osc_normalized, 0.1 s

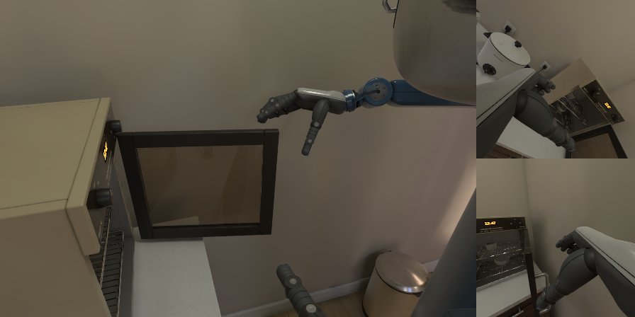R 399 -91 1259, 36 65 -67, 91 -11 39, 136, tips 21 -16 175, 30 149 177, 6 149 178, -18 150 173, -40 147 146. L 240 444 1260, 90 -41 -12, -40 -91 14, 136, tips 21 15 175, 30 -148 177, 6 -149 178, -18 -150 173, -40 -147 146. Camera 125 657 1652, 42 -74 -52, -87 -50 0

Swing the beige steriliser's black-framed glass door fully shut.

[-0.044, 0.053, -0.015, -0.098, 0.001, 0.049, -1.00, 0.000, 0.000, 0.000, 0.000, 0.000, 0.000, 0.000, 0.000, 0.000, 0.000, 0.000, 0.000, 0.000, 0.000, 0.000, 0.000, 0.000, 0.000, 0.000, 0.000, 0.000, -1.00, 0.000, 0.000, 0.000, 0.000, 0.000, 0.000, 0.000, 0.000, 0.000, 0.000, 0.000, 0.000, 0.000, 0.000, 0.000]
